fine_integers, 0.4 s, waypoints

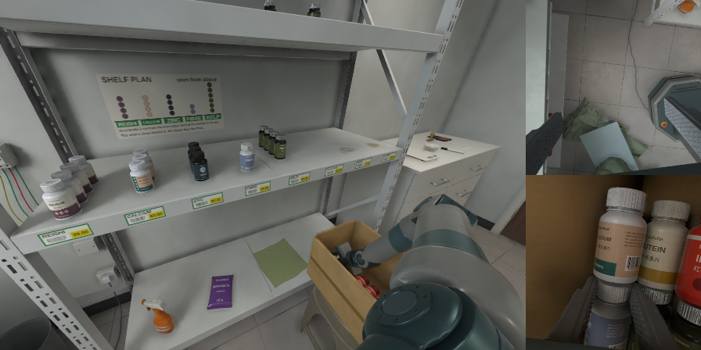R 412 -748 275, 62 -17 -77, -74 20 -64, 42. L 503 550 1105, 0 0 -100, 0 -100 0, 128. Base. Head -40 28. Camera 122 -59 1108, 68 -57 -46, -64 -77 0
41176,-74754,27486,-15889,20772,-7546,4192,50295,54995,110468,31410,10,-25,12800,0,0,0,-6997,4803

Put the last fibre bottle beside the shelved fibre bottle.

40592,-74870,30224,-15874,20800,-7566,3201,50364,54871,110510,31409,11,-11,12800,54,73,6,-6994,4804
